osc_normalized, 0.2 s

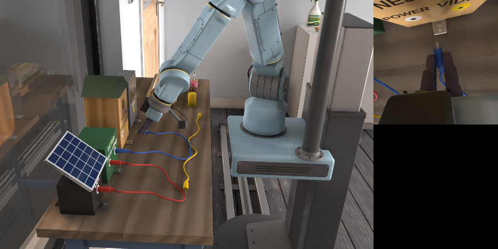R 456 231 51, 47 1 -88, 1 -100 0, 11. Base. Camera 287 1250 553, 4 -90 -43, -100 -5 2

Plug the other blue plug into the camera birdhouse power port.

[0.060, 0.078, 0.013, 0.000, 0.000, 0.000, 1.00, 0.000, 0.000, 0.000]
